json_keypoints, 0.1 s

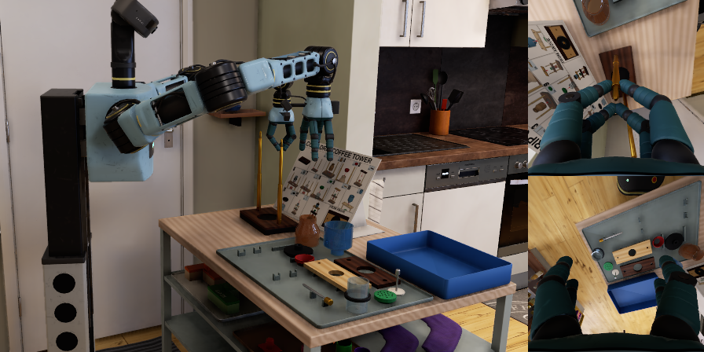R 524 -231 1214, 0 0 -100, 0 100 0, 112, tips 19 -66 131, 19 66 131, -19 66 131, -19 -66 131. L 551 327 1119, 0 1 -100, -100 -2 0, 5, tips 20 10 130, 19 -11 130, -19 -5 130, -19 5 129. Base. Camera 125 -1712 1509, 17 96 -23, 98 -17 3
{"right": {"points": [524.6, -230.9, 1333.7, 524.4, -296.9, 1213.8, 524.4, -165.2, 1213.6], "thumb": [18.6, -65.8, 131.2], "index": [18.6, 65.7, 131.2], "middle": [-18.6, 65.7, 131.2], "ring": [-18.6, -65.7, 131.2]}, "left": {"points": [551.0, 326.4, 1238.5, 538.4, 327.0, 1118.5, 563.6, 327.6, 1118.5], "thumb": [19.6, 10.4, 129.8], "index": [18.6, -10.9, 130.1], "middle": [-18.6, -4.7, 129.5], "ring": [-18.6, 4.8, 129.5]}, "base": [0.0, 0.0, 0.000]}

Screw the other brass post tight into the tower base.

{"right": {"points": [524.7, -231.0, 1333.6, 524.5, -297.1, 1213.7, 524.5, -165.4, 1213.5]}, "left": {"points": [551.4, 326.1, 1239.5, 538.1, 326.6, 1119.5, 564.5, 327.1, 1119.5], "thumb": [19.6, 12.5, 129.9], "index": [18.6, -13.0, 130.1], "middle": [-18.6, -6.8, 129.6], "ring": [-18.6, 6.8, 129.5]}, "base": [0.1, 0.0, 0.000]}
